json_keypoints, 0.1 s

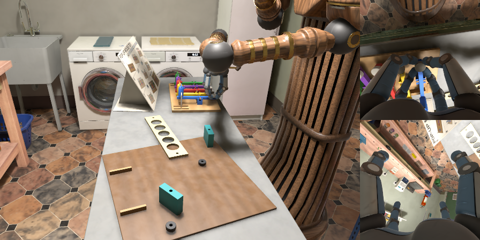R 774 -206 614, 57 3 -82, -1 100 3, 195, tips 0 -110 179, 109 0 179, 0 109 179, -109 0 179. L 384 -164 64, 5 12 -99, -52 85 7, 24, tips 0 22 177, 22 1 178, 0 -22 177, -22 0 177. Base. Camera 897 1077 611, -23 -85 -46, -97 25 3
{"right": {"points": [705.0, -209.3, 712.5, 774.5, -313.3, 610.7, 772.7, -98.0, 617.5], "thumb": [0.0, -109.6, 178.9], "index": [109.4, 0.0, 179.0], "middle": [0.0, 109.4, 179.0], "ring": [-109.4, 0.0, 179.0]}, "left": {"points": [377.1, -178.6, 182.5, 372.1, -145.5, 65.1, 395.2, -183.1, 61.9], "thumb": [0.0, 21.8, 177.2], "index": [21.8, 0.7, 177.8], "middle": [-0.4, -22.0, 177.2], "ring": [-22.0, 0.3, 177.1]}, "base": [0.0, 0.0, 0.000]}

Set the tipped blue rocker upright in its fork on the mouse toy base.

{"right": {"points": [705.0, -209.4, 712.5, 774.5, -313.4, 610.7, 772.8, -98.1, 617.5]}, "left": {"points": [376.9, -178.8, 178.4, 376.2, -152.2, 60.5, 391.3, -176.8, 58.4], "thumb": [0.0, 11.3, 171.6], "index": [3.8, 0.6, 167.8], "middle": [-0.3, -4.6, 166.8], "ring": [-6.0, 0.2, 168.3]}, "base": [0.0, -0.2, 0.000]}
